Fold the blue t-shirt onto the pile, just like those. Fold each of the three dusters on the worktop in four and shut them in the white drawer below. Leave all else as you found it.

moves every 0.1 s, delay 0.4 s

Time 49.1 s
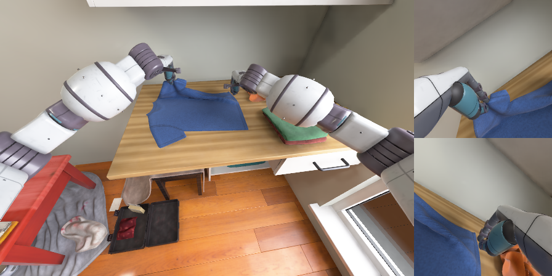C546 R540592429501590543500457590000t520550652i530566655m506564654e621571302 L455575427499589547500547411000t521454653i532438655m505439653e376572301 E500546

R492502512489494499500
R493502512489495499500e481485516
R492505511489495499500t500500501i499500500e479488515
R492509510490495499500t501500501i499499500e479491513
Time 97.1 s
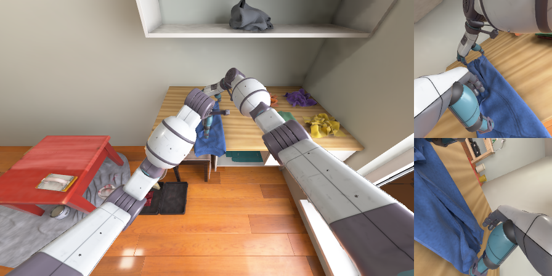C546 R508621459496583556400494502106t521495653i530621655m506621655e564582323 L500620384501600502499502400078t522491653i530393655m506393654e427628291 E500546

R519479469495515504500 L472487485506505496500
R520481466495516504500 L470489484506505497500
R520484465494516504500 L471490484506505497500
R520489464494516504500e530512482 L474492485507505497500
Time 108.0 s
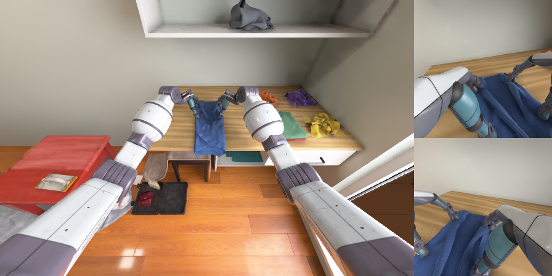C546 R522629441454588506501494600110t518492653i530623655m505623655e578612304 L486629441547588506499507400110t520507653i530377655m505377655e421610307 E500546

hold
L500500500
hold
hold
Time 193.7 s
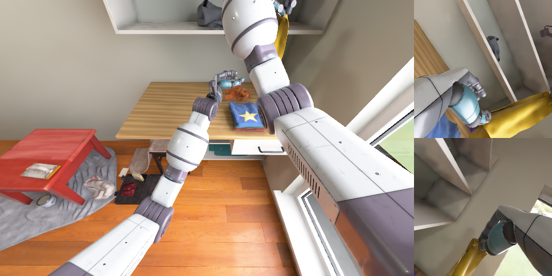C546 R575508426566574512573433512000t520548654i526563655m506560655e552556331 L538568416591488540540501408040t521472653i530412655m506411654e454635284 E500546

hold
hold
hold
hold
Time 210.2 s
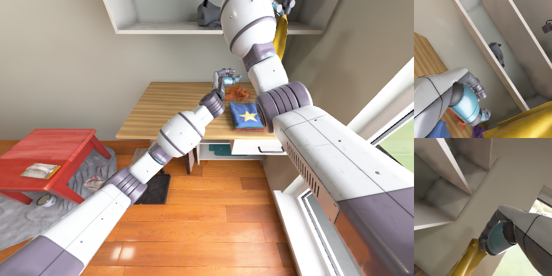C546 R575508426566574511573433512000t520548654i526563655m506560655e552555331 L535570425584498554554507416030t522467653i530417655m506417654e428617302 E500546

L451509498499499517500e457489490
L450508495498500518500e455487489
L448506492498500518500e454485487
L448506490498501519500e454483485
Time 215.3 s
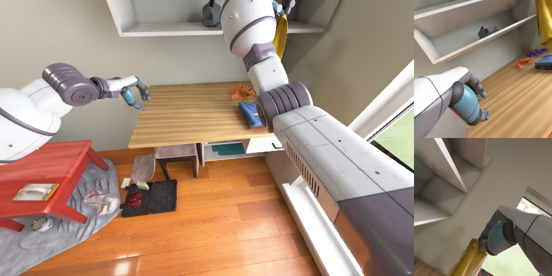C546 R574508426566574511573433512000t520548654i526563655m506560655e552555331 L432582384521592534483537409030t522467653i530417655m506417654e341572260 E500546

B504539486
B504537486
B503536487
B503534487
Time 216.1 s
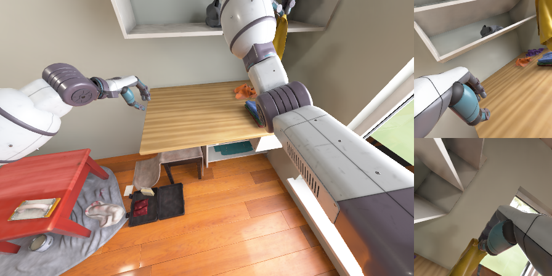C546 R575508426566574511573433512000t520548654i526563655m506560654e552555331 L432582384521592534483537409030t522467653i530417655m506417654e341572260 E500546

B502522492
B502519493
B502516494
B501513495
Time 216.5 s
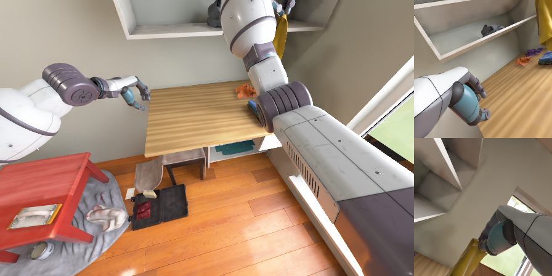C546 R575508426566574511573433512000t520548654i526563655m506560654e552555331 L432582384521592534483537409030t522467653i530417655m506417654e341572260 E500546

B501510496
B500507497
hold
hold
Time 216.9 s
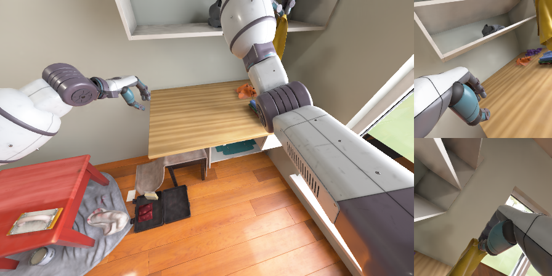C546 R575508426566574511573433512000t520548654i526563655m506560654e552555331 L432582384521592534483537409030t522467653i530417655m506417654e341572260 E500546

hold
hold
hold
hold
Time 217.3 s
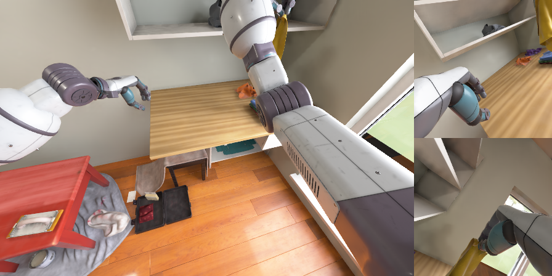C546 R575508426566574511573433512000t520548654i526563655m506560654e552555331 L432582384521592534483537409030t522467653i530417655m506417654e341572260 E500546

hold
hold
hold
hold
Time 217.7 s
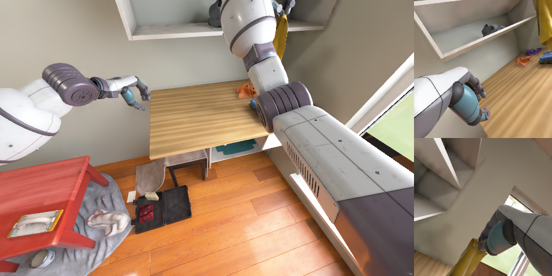C546 R575508426566574511573433512000t520548654i526563655m506560654e552555331 L432582384521592534483537409030t522467653i530417655m506417654e341572260 E500546

R491501505500497500500 L498500500
R483503510500494501500 L495501500
R477505513500493501500 L493501499500501500500
R477505513500492501500 L493501499
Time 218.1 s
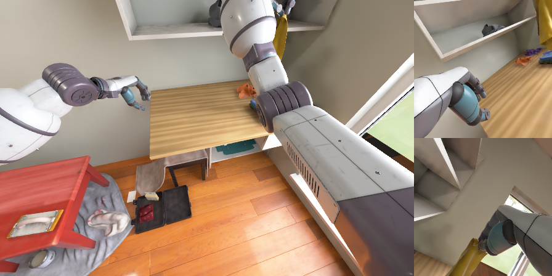C546 R575508426566574511573433512000t520548654i526563655m506560654e552555331 L432582384521592534483537409030t522467653i530417655m506417654e341572260 E500546

R476507514500491500500e492502500 L493500500
R477509514500491501500e497503499 L493500500
R477512515500490501500e500503500 L493500499500501500500
R477513516500489501500e499506499 L492501499
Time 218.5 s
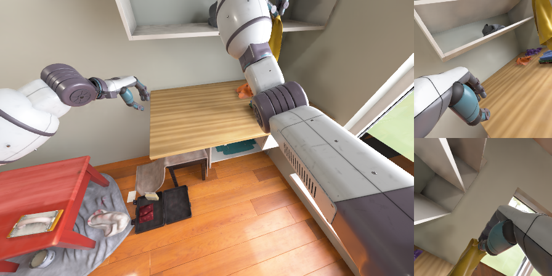C546 R569509430564575515573434517000t520548654i526563655m506560654e549555331 L431582384521592533482537409030t522467653i530417655m506417654e340571259 E500546

R478515516500489501500e503506499 L491501500500501500500
R478517516499489502500e504505499 L491502500
R480519518499490503500e499504499 L491501499499501500500
R482522520499492503500e497501500 L491501499
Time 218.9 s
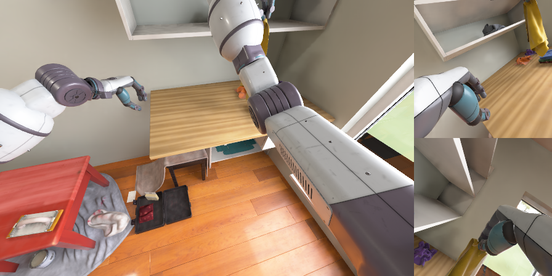C546 R559513437562575523571434526000t520548654i526563655m506560654e546556331 L428582383521592533481537409030t522467653i530417655m506417654e339570256 E500546

R483527521499494503500e499498500 L490501499500501500500
R483531520498494504500e501498500 L490502499500501500500
R484532514498495504500e503503499 L489501499500501500500
R485532506498495504500e503512498 L490502499500501500500
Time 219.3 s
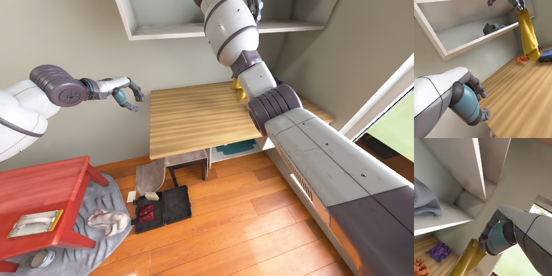C546 R550520444556577531567436537000t520548654i526563655m506560654e546558331 L424583383522592533480537409030t522467653i530417655m506417654e337568254 E500546

R485531496498495504500 L490501499500501500500
R483528488497496505500 L489500499500501500500
R481528480497497504500 L489501499500501500500
R480526475497497504500 L489501499500502500500
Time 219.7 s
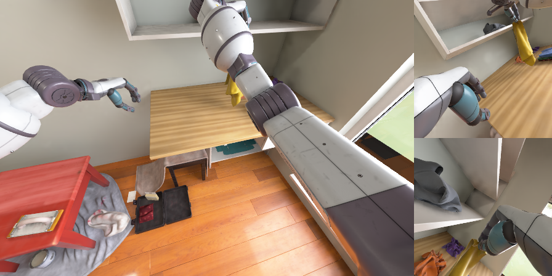C546 R543532452551580533567440544000t520548654i526563655m506560654e546557331 L420583383522592532479537409030t522467653i530417655m506417654e336566251 E500546

R479527471496497504500 L489502499
R479526469496497504500 L489501499499501500500
R477527467496497504500e501530489 L489501499499501500500
R477527467496497504500 L489501499
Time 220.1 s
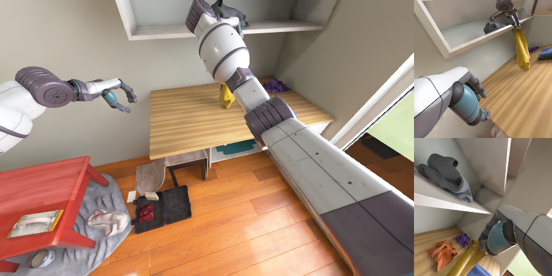C546 R535545448544583533567445550000t520548654i526563655m506560655e546568329 L415584383523592532477537410030t522467653i530417655m506417654e334563248 E500546

R478528468496497504500 L489502499500501500500
R478529470496497504500 L489501499
R479530473495497503500 L488501499500501500500
R480529475495497503500 L489501499
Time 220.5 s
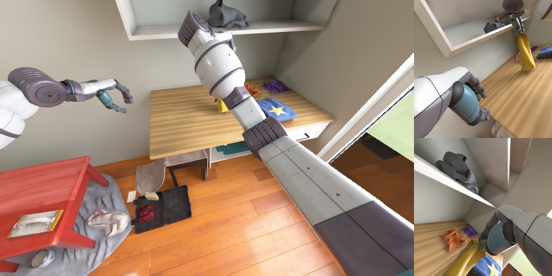C546 R526556436538587532567451555000t520548654i526563655m506560655e547582324 L411584382523592531476536410030t522467653i530417655m506417654e333561246 E500546

R481530476495497504500e495521488 L489502499500502500500
R480530477495497504500e501518490 L489501499
R481530477494497504500e501517490 L489501499499501500500
R482530477494497504500e497519488 L490501499499501500500
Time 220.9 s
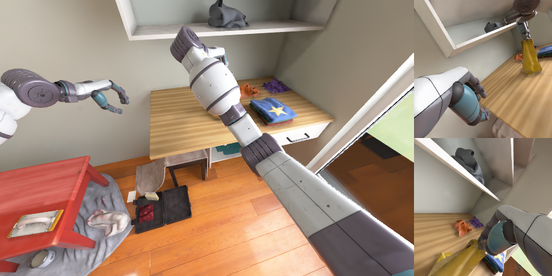C546 R516568423531590530567457561000t520548654i526563655m506560655e546594319 L406585382523592530474536410030t522467653i530417655m506417654e332559243 E500546

R482530478495497504500e498519487 L490501500
R482530479496496504500e501517488 L489502499500501501500
R482529480496496504500e499517487 L489501499
R483530480495497504500e496518486 L490501499500501500500
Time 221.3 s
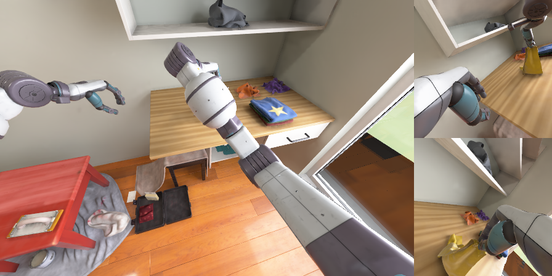C546 R508581413525593525566464566000t520548654i526564655m506560655e545602314 L402585381524592530473536411030t522467653i530417655m506417654e331557241 E500546

R483528480495497504500e496516487 L491501499
R484528481496497504500e498515487 L490502499500501500500
R485526483496497503500e498514488 L491501499500501500500
R485527483496498503500e497513489 L492501499499501500500
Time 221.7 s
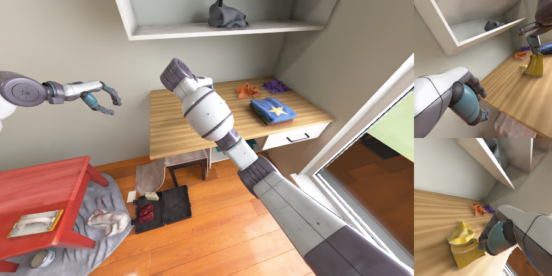C546 R500593404519596521564472572000t520548654i526564655m506560655e545610308 L397586381523593529471535411030t522467653i530417655m506417654e330555239 E500546

R485526484495498503500e498511490 L492500500499501500500
R486524485496497503500e499510490 L491500500
R487523486496497503500e502508493 L492501499500501500500
R487522486496498503500e504506495 L492501499
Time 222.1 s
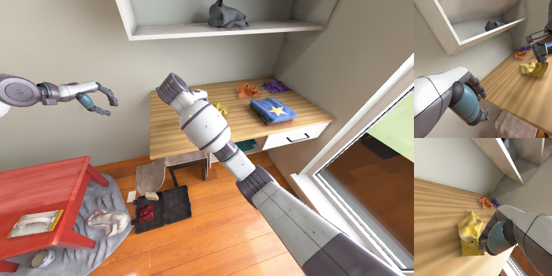C546 R493605396513598517562479576000t520548654i526564655m506560655e544617303 L393586381524593529470535411030t522467653i530417655m506417654e330554238 E500546

R488521487496498503500e502506494 L493501499500501500500
R489520488497498502500 L493501500
R490520489497499502500 L494501500
R491517491497499502500 L495500500
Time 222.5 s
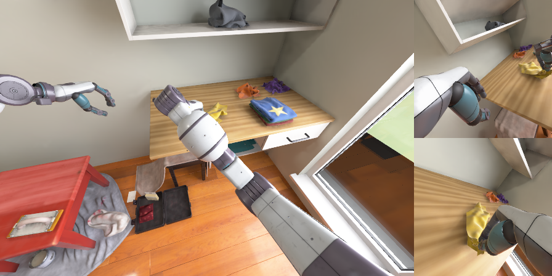C546 R487616390509599512560485579000t520548654i526564655m506561655e544621298 L390586380525593528469535411030t522467653i530417655m506417654e329553237 E500546

R494510495 L497500499500501500500
R498503498499499501500
hold
R500500500
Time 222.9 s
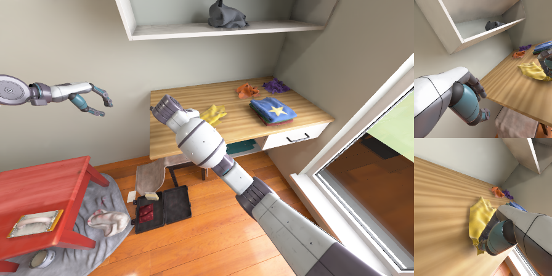C546 R482624385505600507559491581000t520548654i526564655m506561655e544625295 L387587380525593527468535412030t522467653i530417655m506417654e329553236 E500546

hold
R499501499
R498503498501499499500
R498505496501498499500
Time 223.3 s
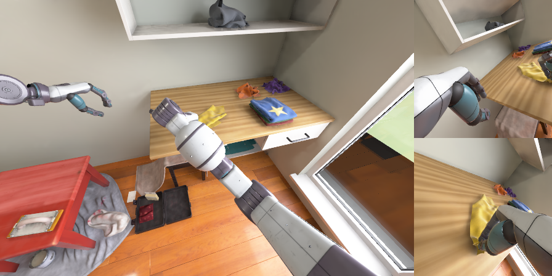C546 R480627383504600506558493581000t520548654i526564655m506561655e543626294 L386587380525593527467535412030t522467653i530417655m506417654e329552236 E500546

R497506495502498499500
R497506495
R497506496501499499500
R498504497501498499500
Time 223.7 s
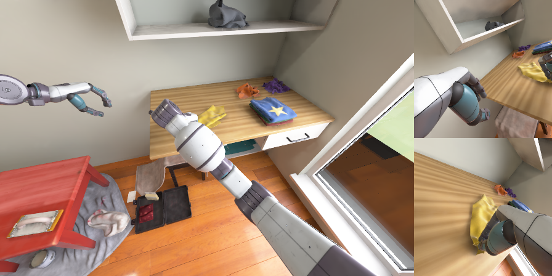C546 R480628383505600506557492582000t520548654i526564655m506561655e543626293 L386587380525593527467535412030t522467653i530417655m506417654e329552236 E500546

hold
hold
hold
R500501500t505527489i503482492m501493495
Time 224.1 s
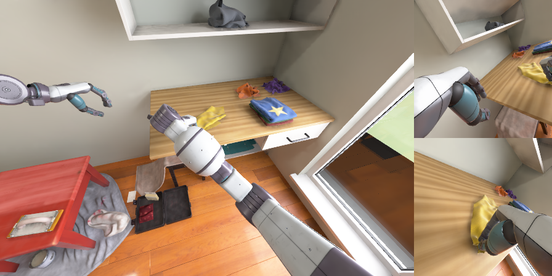C546 R478630381506599509555490583000t520548654i526564655m506561655e544628292 L386587380525593527467535412030t522467653i530417655m506417654e329552236 E500546

Rt503509495i503499498m500506498
Rt501489499i500516500m500516500
Rt500481500i498518500m500519500
Rt501479501i498519499m500516500
Rt500489501i499511500m500511501
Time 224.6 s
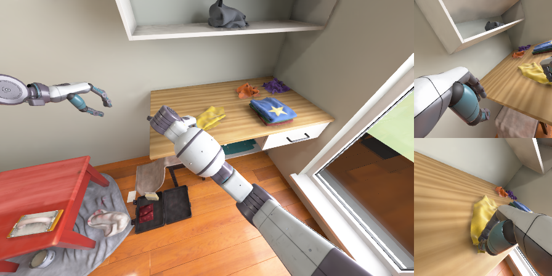C546 R478630381506599509554489583000t521548654i530563655m506561655e544628291 L386587380525593527467535412030t522467653i530417655m506417654e329552236 E500546

Rt500497500i499505500
hold
Rm500501500
hold
